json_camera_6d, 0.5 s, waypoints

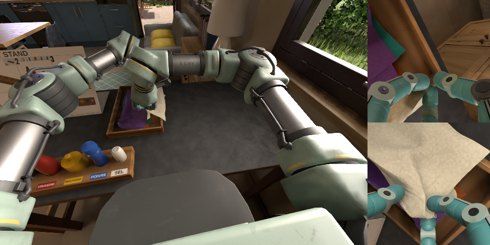R -160 -67 551, -25 32 92, 7 95 -31, 21, tips 0 -39 147, 8 2 145, -8 3 146. L -197 -232 697, -2 12 99, -19 -97 12, 5, tips 0 15 147, 8 -3 146, -8 -3 146. Base. Head -10 48. Camera 478, 0 -66 -75
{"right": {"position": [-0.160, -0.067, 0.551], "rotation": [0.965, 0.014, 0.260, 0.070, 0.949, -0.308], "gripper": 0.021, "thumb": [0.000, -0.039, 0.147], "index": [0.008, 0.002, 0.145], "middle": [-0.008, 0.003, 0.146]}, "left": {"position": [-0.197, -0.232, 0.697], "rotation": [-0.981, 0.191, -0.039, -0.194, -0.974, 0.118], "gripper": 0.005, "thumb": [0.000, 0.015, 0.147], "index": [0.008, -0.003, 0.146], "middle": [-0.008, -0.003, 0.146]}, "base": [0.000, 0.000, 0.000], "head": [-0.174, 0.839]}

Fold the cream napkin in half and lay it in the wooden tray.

{"right": {"position": [-0.150, -0.070, 0.549], "rotation": [0.967, 0.010, 0.254, 0.073, 0.945, -0.317], "gripper": 0.006, "thumb": [0.000, -0.039, 0.147], "index": [0.004, 0.002, 0.144], "middle": [-0.004, 0.002, 0.144]}, "left": {"position": [-0.187, -0.236, 0.695], "rotation": [-0.980, 0.197, -0.031, -0.200, -0.974, 0.111], "gripper": 0.000, "thumb": [0.000, 0.014, 0.147], "index": [0.003, -0.003, 0.144], "middle": [-0.005, -0.003, 0.145]}, "base": [0.000, 0.000, 0.000], "head": [-0.176, 0.839]}
